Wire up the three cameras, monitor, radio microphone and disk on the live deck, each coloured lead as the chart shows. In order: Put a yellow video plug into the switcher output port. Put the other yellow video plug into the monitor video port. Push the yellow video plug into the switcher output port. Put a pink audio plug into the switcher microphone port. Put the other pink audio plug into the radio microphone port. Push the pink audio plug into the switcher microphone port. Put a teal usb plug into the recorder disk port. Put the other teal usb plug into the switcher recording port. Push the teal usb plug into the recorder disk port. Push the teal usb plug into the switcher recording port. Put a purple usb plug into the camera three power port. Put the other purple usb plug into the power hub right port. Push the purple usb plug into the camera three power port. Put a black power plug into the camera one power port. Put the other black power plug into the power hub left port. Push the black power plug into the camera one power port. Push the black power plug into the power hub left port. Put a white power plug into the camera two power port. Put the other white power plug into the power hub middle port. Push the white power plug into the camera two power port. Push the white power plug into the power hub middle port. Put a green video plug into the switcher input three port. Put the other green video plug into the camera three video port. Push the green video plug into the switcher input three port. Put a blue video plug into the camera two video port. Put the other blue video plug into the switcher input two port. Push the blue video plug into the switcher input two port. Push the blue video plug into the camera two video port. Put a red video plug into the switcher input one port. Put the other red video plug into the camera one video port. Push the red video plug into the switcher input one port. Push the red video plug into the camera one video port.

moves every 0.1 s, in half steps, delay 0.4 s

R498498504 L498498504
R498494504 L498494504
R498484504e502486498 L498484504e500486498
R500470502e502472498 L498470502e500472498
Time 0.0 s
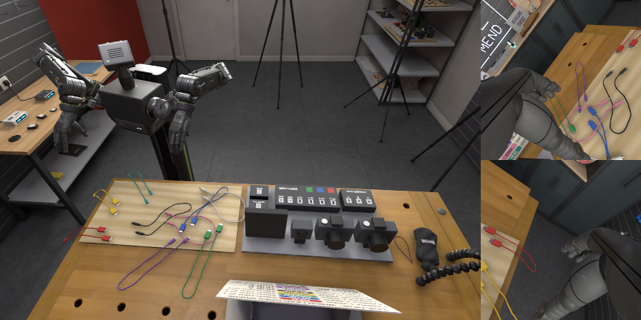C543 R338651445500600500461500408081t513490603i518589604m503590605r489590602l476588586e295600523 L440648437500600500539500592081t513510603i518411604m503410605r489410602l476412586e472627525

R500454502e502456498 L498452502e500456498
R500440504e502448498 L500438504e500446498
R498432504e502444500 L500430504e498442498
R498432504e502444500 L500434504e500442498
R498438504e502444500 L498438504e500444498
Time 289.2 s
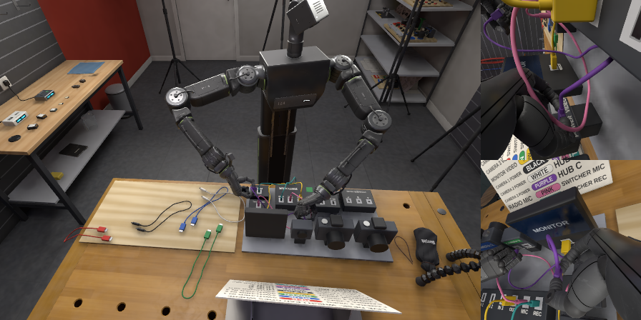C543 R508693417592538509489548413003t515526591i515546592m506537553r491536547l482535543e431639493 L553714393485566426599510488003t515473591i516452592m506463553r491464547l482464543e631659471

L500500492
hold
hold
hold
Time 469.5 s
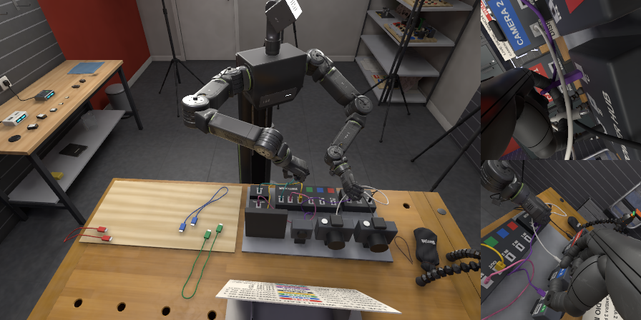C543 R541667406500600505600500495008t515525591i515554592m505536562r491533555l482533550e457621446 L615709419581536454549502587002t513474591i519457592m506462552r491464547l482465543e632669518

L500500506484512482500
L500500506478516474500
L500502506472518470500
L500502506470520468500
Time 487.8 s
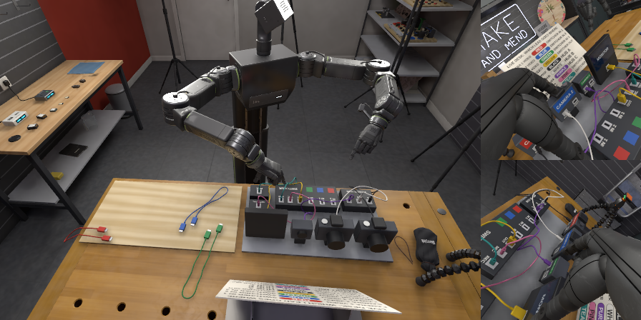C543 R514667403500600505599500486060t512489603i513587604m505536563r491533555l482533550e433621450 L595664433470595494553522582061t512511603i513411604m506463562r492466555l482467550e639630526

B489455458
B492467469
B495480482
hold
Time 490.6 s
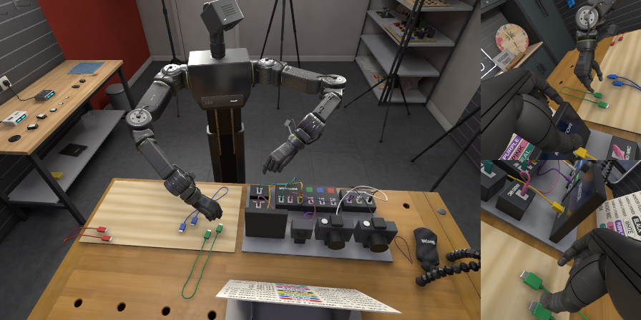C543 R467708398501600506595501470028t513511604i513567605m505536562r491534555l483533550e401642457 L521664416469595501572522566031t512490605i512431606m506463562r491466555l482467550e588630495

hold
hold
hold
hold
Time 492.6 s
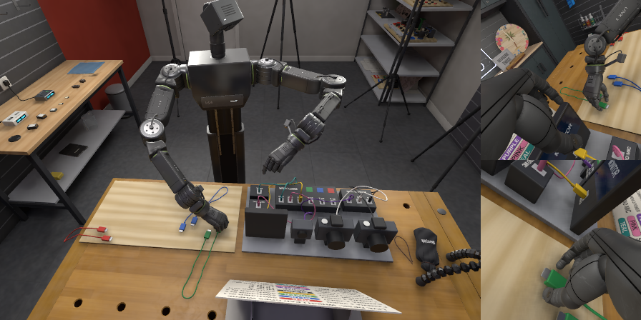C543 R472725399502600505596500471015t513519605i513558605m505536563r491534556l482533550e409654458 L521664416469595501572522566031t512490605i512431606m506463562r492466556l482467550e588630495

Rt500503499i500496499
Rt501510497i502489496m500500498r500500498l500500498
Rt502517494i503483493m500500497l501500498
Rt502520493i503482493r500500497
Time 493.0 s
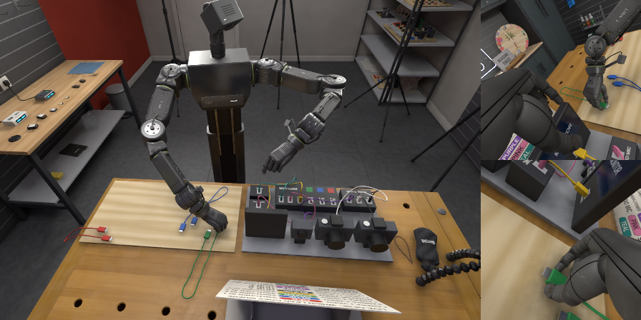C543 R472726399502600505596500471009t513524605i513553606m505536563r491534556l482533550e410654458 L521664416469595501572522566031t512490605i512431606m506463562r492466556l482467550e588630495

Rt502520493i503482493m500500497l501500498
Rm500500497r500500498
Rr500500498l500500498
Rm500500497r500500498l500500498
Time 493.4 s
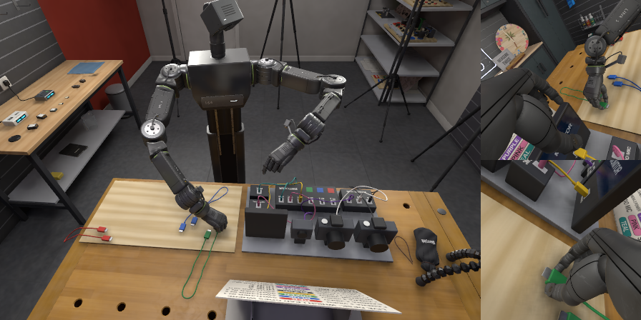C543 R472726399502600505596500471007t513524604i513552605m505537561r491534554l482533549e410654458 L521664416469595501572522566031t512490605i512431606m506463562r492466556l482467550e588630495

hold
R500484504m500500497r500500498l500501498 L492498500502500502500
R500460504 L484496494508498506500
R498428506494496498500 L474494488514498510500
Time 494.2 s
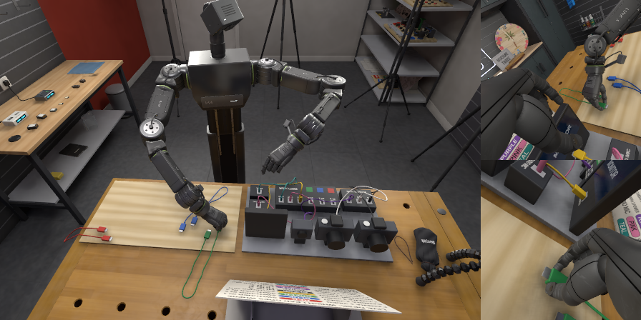C543 R472721399502600504596499472006t512525604i515552605m505537554r492534550l482534544e407651458 L519664415466594504570522567031t512490605i512431606m506463562r492466556l482467550e586630493

R488420524440444482500t504519494r500501499 L440490468532494524500
R488424524438442480500 L438492466534494526500
R488426524438440480500 L438492466534494526500
R488428522438440480500 L438492466534494526500e428516445
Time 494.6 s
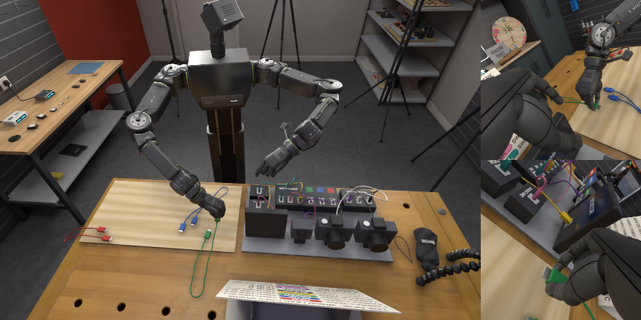C543 R471707400507599489599491486007t512525604i515552605m505538553r492535548l482535543e399644458 L513663412459590515568520571031t512490605i512431606m506463562r492466556l482467550e582631488

R488428520436440480500 L438492466534494526500e426514451
R488430520436440480500 L438494466534494526500e420516451
R488430518436440478500 L438494468534494526500
R488432518438440478500 L438494470534494526500
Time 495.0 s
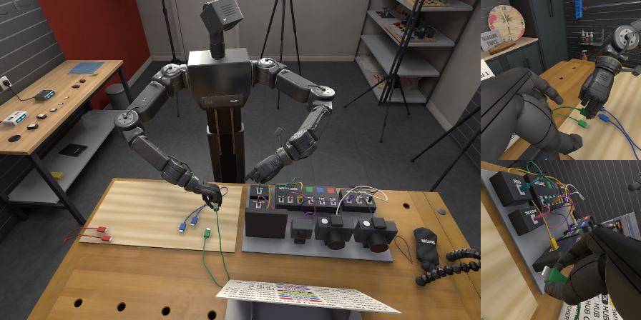C543 R470693403528587460595482526007t514525604i515552605m505538553r492535547l482535543e385646464 L502661406444577531563515577031t512490605i512431606m506463562r492466556l482467550e571634478

R488432516438442480500 L436498474532494524500
R490436514442446480500 L438504484528494520500e424532473
R492444512450454484500 L442510498520496516500e444536484
R496458510462464486500 L450514510512496510500e468536494
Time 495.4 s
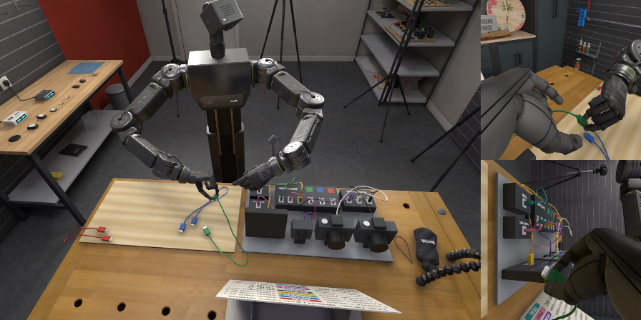C543 R469683405549570447581485556007t514525604i515552605m505538553r492535547l482535543e381649467 L493660401435564541559509580031t512490605i512431606m506463562r492466556l482467550e562636472

R498474508 L462516518
L474514518
L486508514
hold
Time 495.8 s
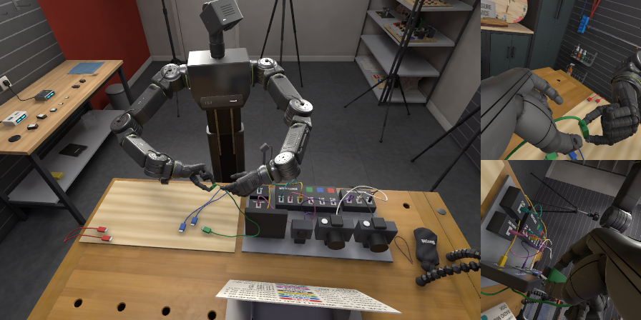C543 R468673406570547447561499579007t514525604i515552605m505538553r492535547l482535543e380653469 L483661398427549548556504583031t512490605i512431606m506463562r492466556l482467550e551640468

L498500506500500500500
hold
hold
hold
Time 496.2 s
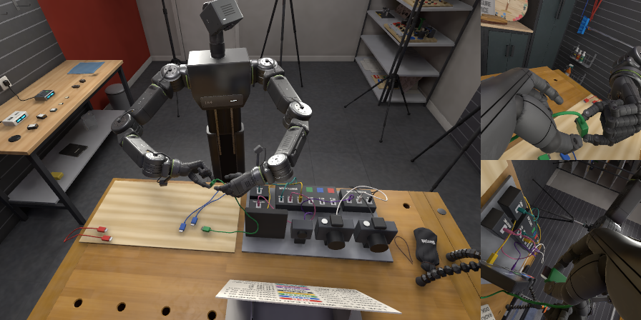C543 R468671407575541449555503583007t514525604i515552605m505538553r492535547l482535543e380653469 L479663400426548548556503583031t512490605i512431606m506463562r492466556l482467550e550644468

hold
R502498502 L502498504
R504500504 L504498504
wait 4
R500498502
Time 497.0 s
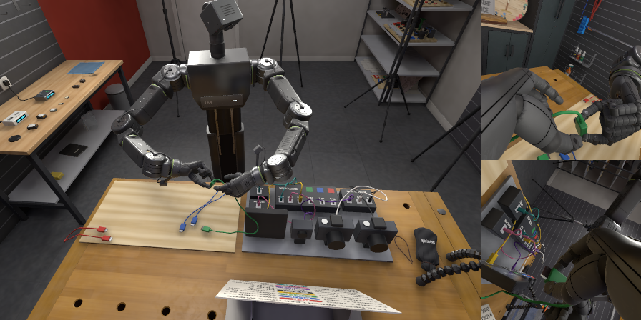C543 R468671407575541449555502583007t514525604i515552605m505538553r492535547l482535543e380653469 L479663400426547548556503583031t512490605i512431606m506463562r492466556l482467550e550644468

hold
hold
hold
hold
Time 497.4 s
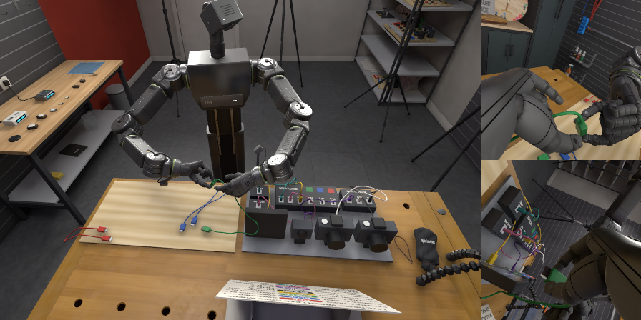C543 R468671407575541449555502583007t514525604i515552605m505538553r492535547l482535543e380653469 L479663400426547548556503583031t512490605i512431606m506463562r492466556l482467550e550644469

hold
Rt503519493r500501500
hold
hold
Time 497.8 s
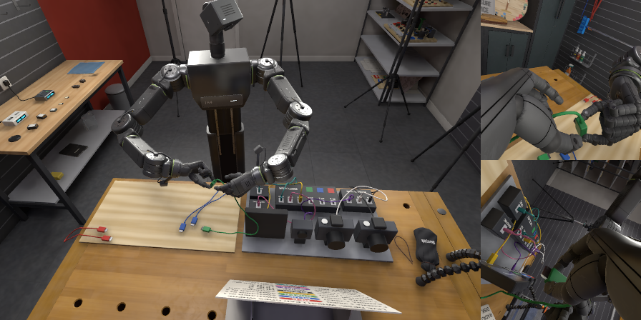C543 R468671407575541449555502583007t514525604i515552605m505538553r492535547l482535543e380653469 L479663400426547548556503583031t512490605i512431606m506463562r492466556l482467550e550644469

hold
hold
hold
hold
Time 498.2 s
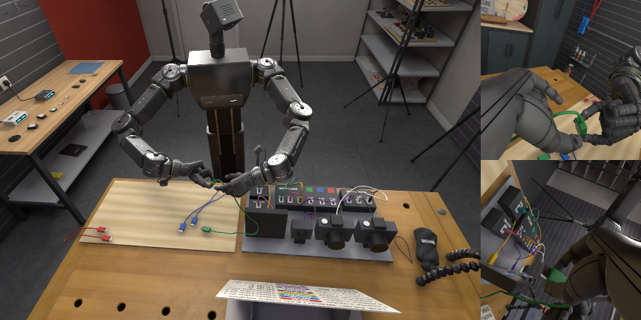C543 R468671407575541449555502583007t515525604i515552605m505538553r492536547l482535543e380653469 L479663400426547548556503583031t512490605i512431606m506463562r492466556l482467550e550644469

hold
hold
hold
hold
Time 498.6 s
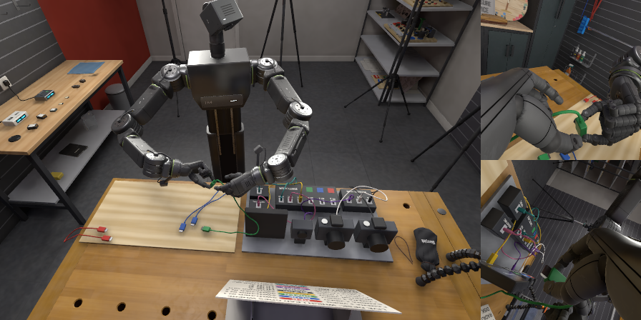C543 R468671407575541449555502583007t515525604i515552605m505538553r492536547l482535543e380653469 L479663400426547548556503583031t512490605i512431606m506463562r492466556l482467550e550644469

hold
R500498504504502490500 L502486500496502490500
R498498506506506476500 L504472498492506480500
R498498510504510460500 L498456500484508466500
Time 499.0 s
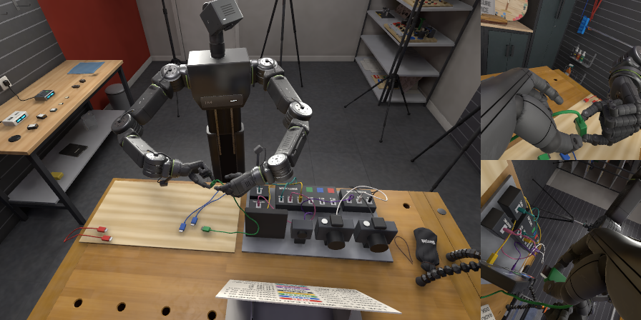C543 R468671407575541449555502583007t515525604i515552605m505538553r492536547l482535543e380653469 L479663400426547548556503583031t512490605i512431606m506463562r492466556l482467550e550644469

R496498514500512450500 L490450504480510454500
R496500514492516442500 L478448510476512446500
R498500516484518440500 L470450516474512442500
R498500514474520440500 L460458522472512442500
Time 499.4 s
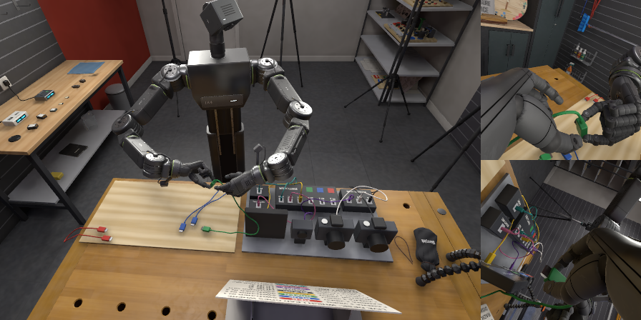C543 R468671407576539449556499583007t515525604i515552605m505538553r492536547l482535543e380655470 L479662400428551548556502582031t512490605i512431606m506463562r492466556l482467550e550642468

R498500514466520440500 L456466528472512442500e460412496
R498502512458520440500 L452480532472512442500e454418498
R500504512452520442500 L454492534474512444500
R500504510450516448500 L458504534478510450500
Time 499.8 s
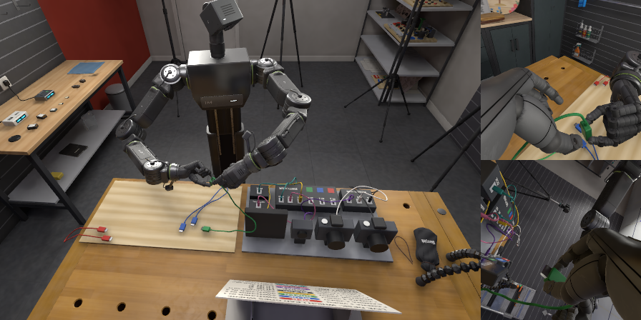C543 R468670409580512441560482578007t516525604i515552605m505538553r492536547l482535543e379669479 L477654400451575544562494579031t512490605i512431606m506463562r492466556l482467550e546627465

R502504508452514458500 L468512530482508458500
R502502506464508472500 L480512522
Rt500518493 L490508512494502486500
hold
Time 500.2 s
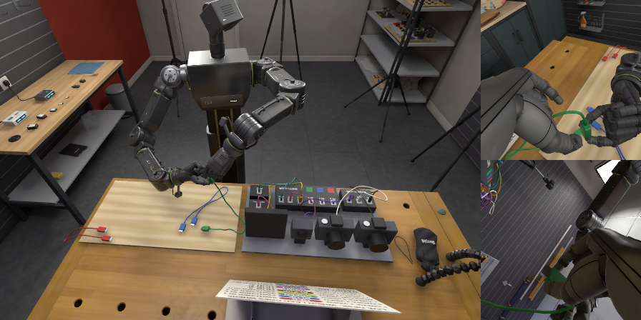C543 R467669410573479435561479576007t516525604i515552605m505538553r492536547l482535543e385681485 L471652404476590536563487576031t512490605i512431606m506463562r492466556l482467550e541617465

R502496504498502498500
L502498504
hold
R502498502
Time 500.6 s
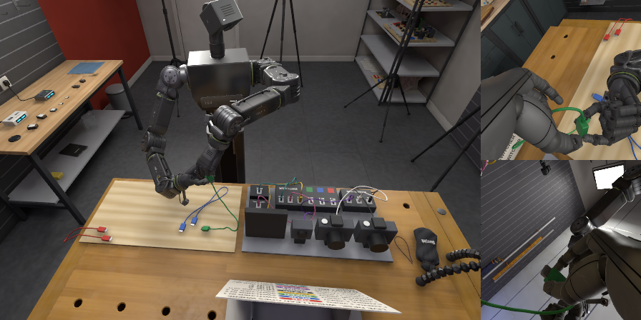C543 R467669411563452439562484577007t516525604i515552605m505538553r492536547l482535543e394688487 L467654407495595529563481575031t512490605i512431606m506463562r492466556l482467550e537612465

hold
hold
hold
hold
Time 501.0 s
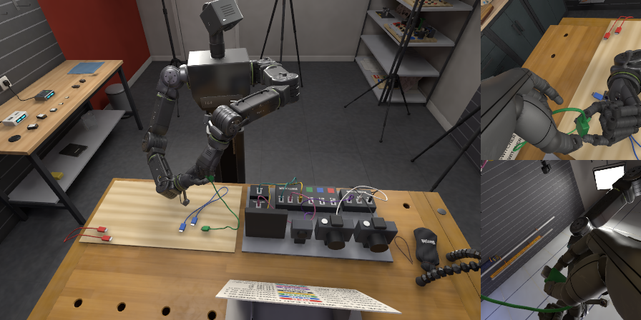C543 R467668411562451439562484577007t515525604i515552605m505538553r492536547l482535543e394688488 L467654407495596529563480575031t512490605i512431606m506463562r492466556l482467550e536612465

hold
L502488502500502500500
L506478502500506498500
L516470506
L526472514
L534480524
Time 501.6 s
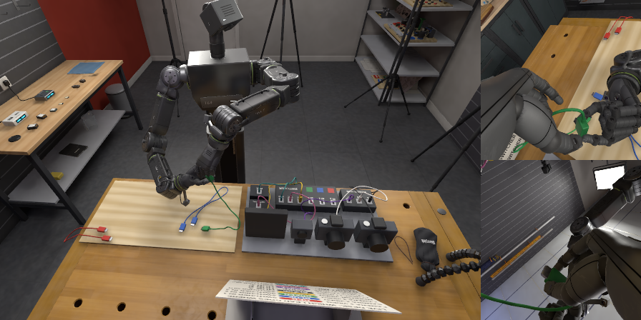C543 R467669411562451439562484577007t515525604i515552605m505538553r492536547l482535543e394688488 L467654407495596529563480575031t512490605i512431606m506463562r492466556l482467550e536612465

L540492530
L534508532
L526522528
L510532520500500500500
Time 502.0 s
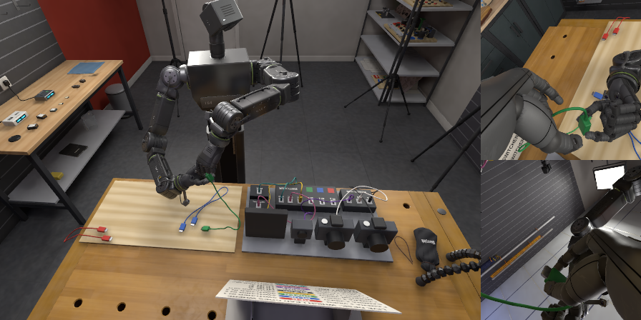C543 R467669411562451439562484577007t515525604i515552605m505538553r492536547l482535543e394688488 L469650408497596529565480574031t512490605i512431606m506463562r492466556l482467550e539610466

L500536512
L486534498
L478528486
L470520476e454510488
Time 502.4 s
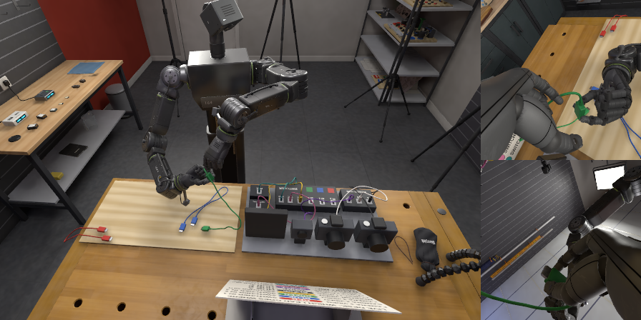C543 R467669411562451439562484577007t515525604i515552605m505538553r492536547l482535543e394688488 L474651412497596529565480574031t512490605i512431606m506463562r492466556l482467550e546611468

L468516474
L470510482
L474506492
L484504504
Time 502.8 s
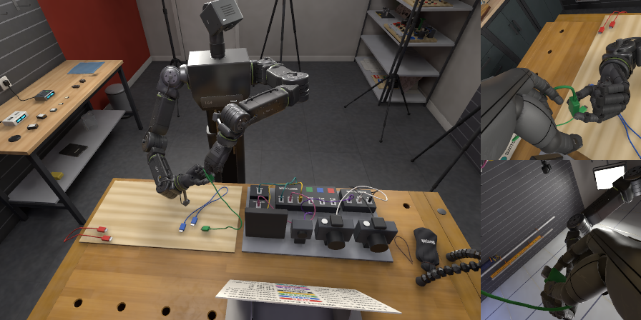C543 R467669411562451439562484577007t515525604i515552605m505538553r492536547l482535543e394688488 L473656412497596529565480574031t512490605i512431606m506463562r492466556l482467550e544613467

L492502510
hold
hold
hold
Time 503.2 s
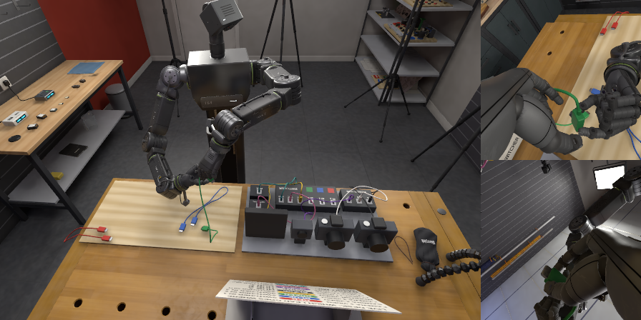C543 R467669411562451439562483577007t515525604i515552605m505538553r492536547l482535543e394688488 L468658408497596529565479573031t512490605i512432606m506463562r492466556l482467550e538614465

hold
hold
hold
hold
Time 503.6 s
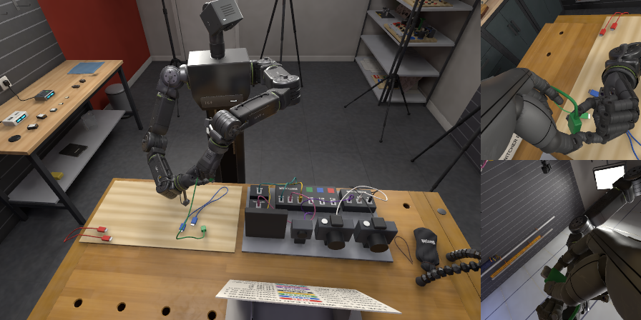C543 R467669411562451439562484577007t515525604i515552605m505538553r492536547l482535543e394688488 L467659409497596529565480574031t512490605i512431606m506463562r492466556l482467550e537614465

hold
hold
hold
hold
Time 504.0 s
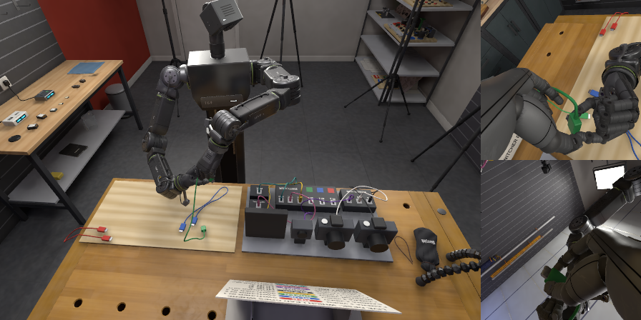C543 R467669411562451439562484577007t515525604i515552605m505538553r492536547l482535543e394688488 L466659409497596529565480574031t512490605i512431606m506463562r492466556l482467550e537614465

hold
hold
hold
hold
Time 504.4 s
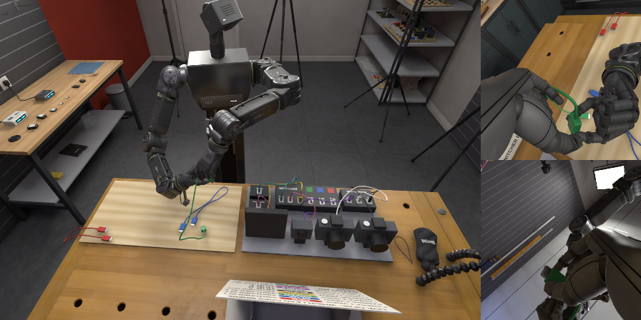C543 R467669411562451439562484577007t515525604i515552605m505538553r492536547l482535543e394688488 L467659409497596529565480574031t512490605i512431606m506463562r492466556l482467550e537614465

hold
hold
hold
hold
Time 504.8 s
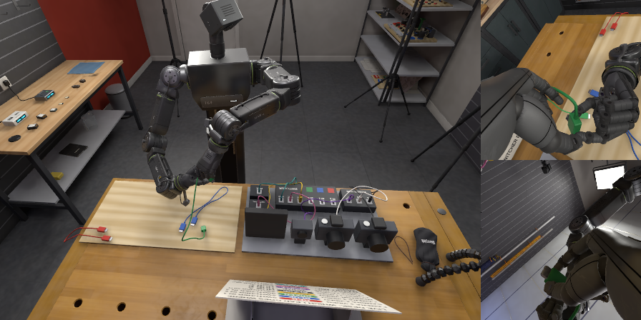C543 R467669411562451439562484577007t515525604i515552605m505538553r492536547l482535543e394688488 L467659409497596529565480574031t512490605i512431606m506463562r492466556l482467550e537614465

hold
hold
hold
hold
hold
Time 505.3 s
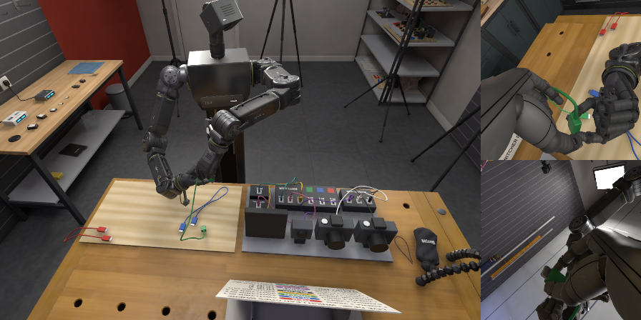C543 R467669411562451439562484577007t515525604i515552605m505538553r492536547l482535543e394688488 L467659409497596529565480574031t512490605i512431606m506463562r492466556l482467550e537614465

hold
hold
Rt501518494i501480492
hold
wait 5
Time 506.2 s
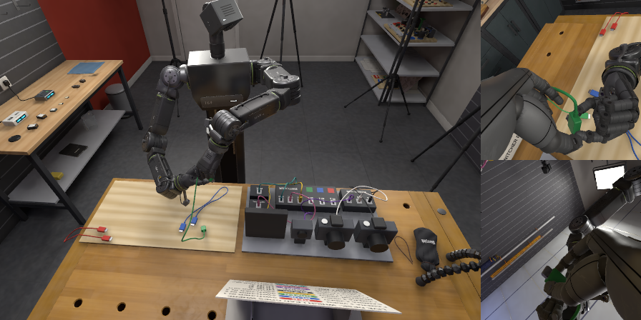C543 R467669411562451439562484577007t515525604i513552605m505538552r492536547l482535543e394688488 L467659409497596529565480574031t512490605i512431606m506463562r492466556l482467550e537614465

hold
hold
hold
hold
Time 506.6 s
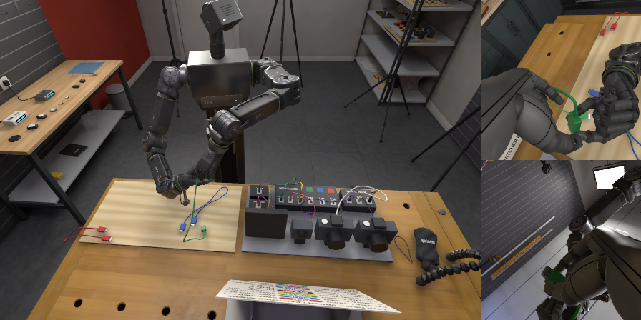C543 R467669411562451439562484577007t515525604i513552605m505538552r492536547l482535543e394688488 L467659409497596529565480574031t512490605i512431606m506463562r492466556l482467550e537614465

hold
hold
Rt500518494
hold
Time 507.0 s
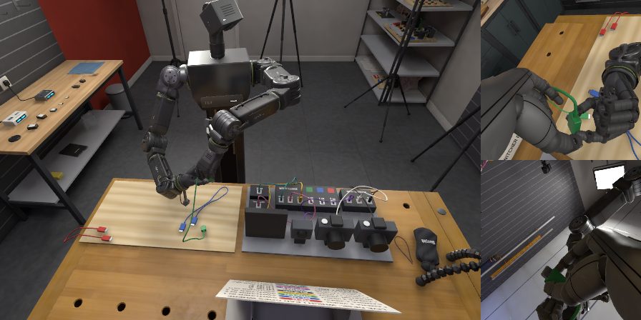C543 R467669411562451439562484577007t515525604i513552605m505538552r492536547l482535543e394688488 L467659409497596529565480574031t512490605i512431606m506463562r492466556l482467550e537614465

hold
L500508508t500498500i500501500
L498518510498502498500t500495500i500505500
L498524512
L500524512t500495500i500505500
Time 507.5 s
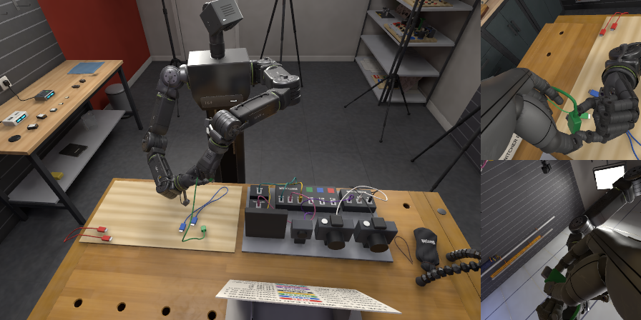C543 R467669411562451439562484577007t514525604i513552605m505538552r492536547l482535543e394688488 L467659409497596529565480574031t512490605i512431606m506463562r492466556l482467550e537614465

L500516510t500496500i500506500
Lt500496500i500506500
Lt500496500i500507500
Lt500496500i500507500
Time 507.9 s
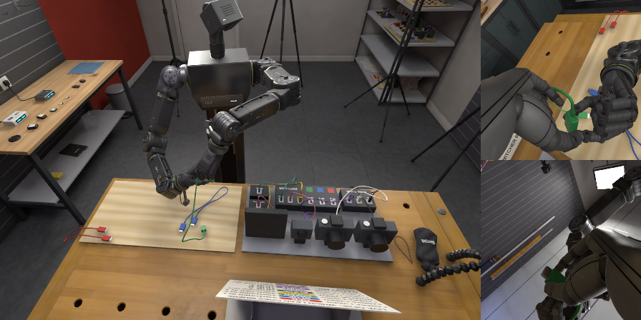C543 R467669411562451439562484577007t514525604i513552605m505538552r492536547l482535543e394688488 L466662410498596528565480573024t513486605i512436606m506463562r492466556l482467550e538615465

Rt499518494 Lt500495500i501507500
Lt500495500
Lt500495500i500501499
Lt500495500
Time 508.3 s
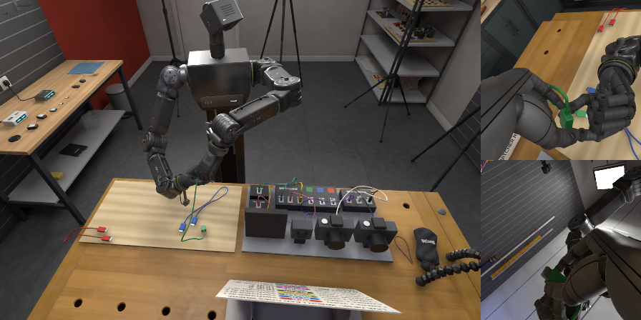C543 R467669411562451439562484577007t514525604i513552605m505538552r492536547l482535543e394688488 L466663410498596528565480573016t513482605i512443606m506463562r492466556l482467550e538616465

Lt500499499i500504499
L502500502t501492497i502512497m500500499r500500499l500500499
Lt501485495i503519494m500500497r500500497l500500498
Lt502481494i504522492
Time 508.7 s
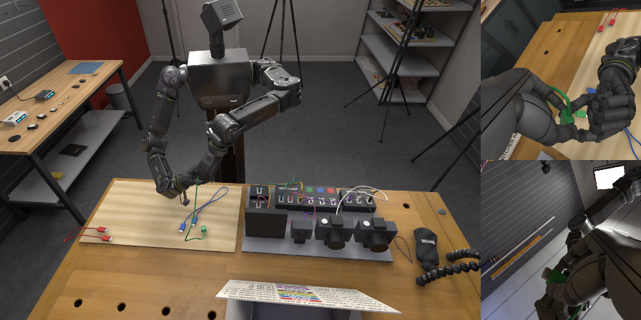C543 R467669411562451439562484577007t512525604i513552605m505538552r492536547l482535543e394688488 L466663410498596528565480573010t513477605i513446606m506463562r492466556l482467550e538616465

Rt502518494 Lm500500497l501500498
Lm500500497r500500498l501500498
Lr500500498
Lm500500497r500500498l500500498
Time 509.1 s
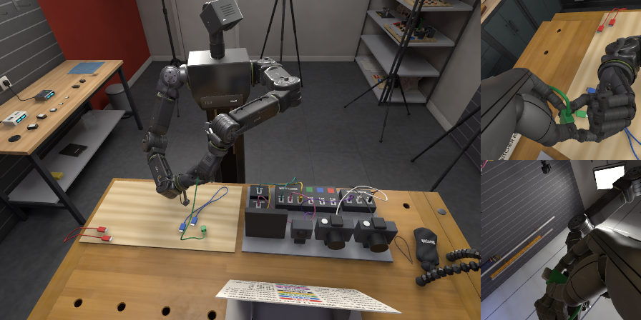C543 R467669411562451439562484577007t512525604i513552605m505538552r492536547l482535543e394688488 L466663410498596528565480573008t513476604i513448605m506463560r492466554l482467549e538616465

hold
Lt502480493m500500498r500500498l500500498
Lm500500498r500500498
hold
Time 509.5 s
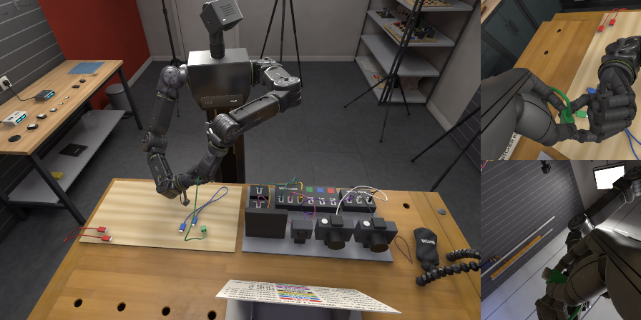C543 R467669411562451439562484577007t512525604i513552605m505538552r492536547l482535543e394688488 L466663410498596528565480573008t513476604i513449606m506463557r492466552l483467547e538616465

Rt503516495i503482493
Rt501507498i501492497 Li504521491m500499499r500499499l500499499
Rt499500500i499500500
Rt499499500i499501500
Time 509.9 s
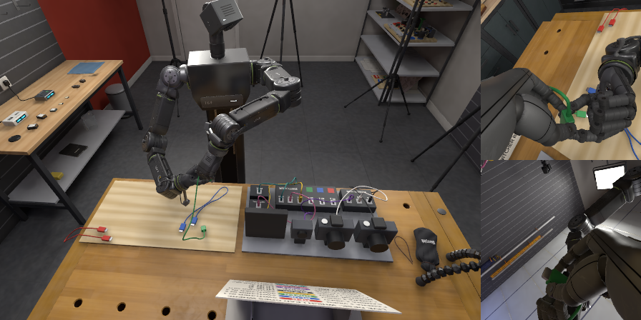C543 R467669411562451439562484577007t512525604i513552605m505538552r492536547l482535543e394688488 L466663410498596528565480573007t513475604i513449606m506463554r492467549l482467545e538616465

Rt499498500i500501500
Rt500498500i501501500 Lr500499499l500499499
Rt500496500i501503500
Rt500493500i500509499m500499504r500498502l500500502
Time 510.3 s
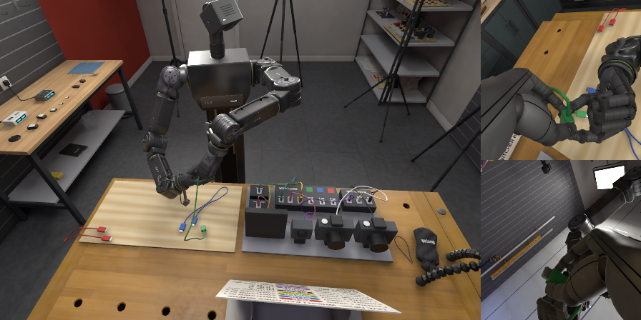C543 R467669411562451439562484577009t512524604i513554606m505538552r492536547l482535543e394688488 L466663410498596528565480573008t513475604i513449606m506462553r492466548l482466544e538616465

Rm500500505r500498503l500499502
Ri499505500m500500506r500498506l500498505 Lr499499499
Rt501499500m500500505l500499503
Rm500500504
Ri500499500m500500503r500500502l501500501
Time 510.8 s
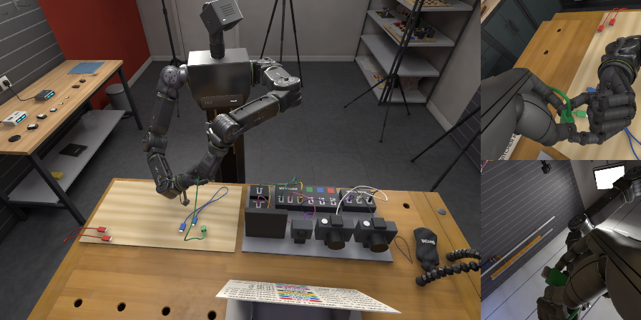C543 R467669411562451439562484577015t512520604i513558606m505537553r492536548l482535543e394688488 L466663410498596528565480573008t513476604i513449606m506462553r492465548l482465543e538616465

R498500506m500500502r500500502l501499503
R496502508l501499502
R490508514
R484512520l500500501
